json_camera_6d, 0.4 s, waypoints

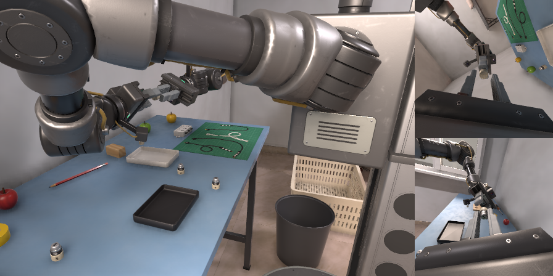R -126 -115 737, -43 31 -85, -82 -53 22, 18. L -144 -101 702, 43 -32 85, -64 56 53, 34. Base. Camera 370, 0 -94 -35
{"right": {"position": [-0.126, -0.115, 0.737], "rotation": [0.383, -0.789, -0.481, -0.820, -0.530, 0.216], "gripper": 0.018}, "left": {"position": [-0.144, -0.101, 0.702], "rotation": [0.638, 0.769, -0.036, -0.640, 0.556, 0.530], "gripper": 0.034}, "base": [0.000, 0.000, 0.000]}

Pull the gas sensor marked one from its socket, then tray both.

{"right": {"position": [-0.126, -0.115, 0.738], "rotation": [0.383, -0.789, -0.481, -0.820, -0.530, 0.216], "gripper": 0.000}, "left": {"position": [-0.139, -0.105, 0.713], "rotation": [0.639, 0.769, -0.036, -0.640, 0.557, 0.530], "gripper": 0.034}, "base": [0.000, 0.000, 0.000]}
